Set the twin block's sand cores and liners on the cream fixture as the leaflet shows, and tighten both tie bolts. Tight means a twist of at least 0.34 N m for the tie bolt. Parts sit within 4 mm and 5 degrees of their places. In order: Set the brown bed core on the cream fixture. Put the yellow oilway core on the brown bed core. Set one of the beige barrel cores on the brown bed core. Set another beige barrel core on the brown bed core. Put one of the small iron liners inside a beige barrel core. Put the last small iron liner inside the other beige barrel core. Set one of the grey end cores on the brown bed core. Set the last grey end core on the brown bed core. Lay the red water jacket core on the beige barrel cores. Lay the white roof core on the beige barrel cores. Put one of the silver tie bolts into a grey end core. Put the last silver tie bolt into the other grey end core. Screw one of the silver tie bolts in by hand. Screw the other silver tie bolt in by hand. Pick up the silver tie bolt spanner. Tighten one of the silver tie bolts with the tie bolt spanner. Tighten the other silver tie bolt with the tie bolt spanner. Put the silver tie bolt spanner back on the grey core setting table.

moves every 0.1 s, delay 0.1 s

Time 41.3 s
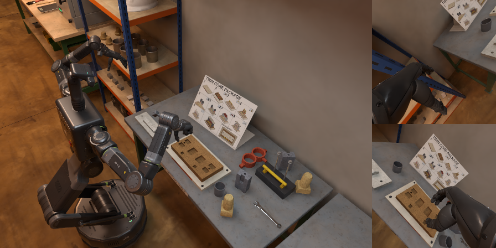C543 R493765512501600499561500579044t515517624i524576625m507577625r490540566l478539560e449758434 L382766673501600500404501471096t515512623i521394624m504394625r487393622l472396602e294759660

B501463500
B501455500
B501448500
B501444500
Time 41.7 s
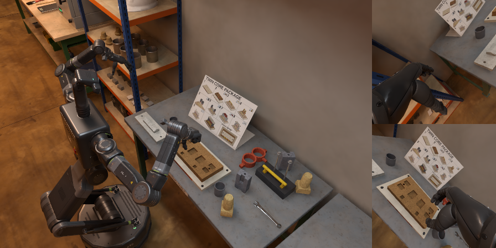C543 R504766497501600499561500579044t515517624i524576625m507577625r490540566l478539560e458758421 L393766658500600500404500471096t515512623i521394624m504394625r487393622l472396602e303759648

B502440500
B502437500
B502436500
B502437500
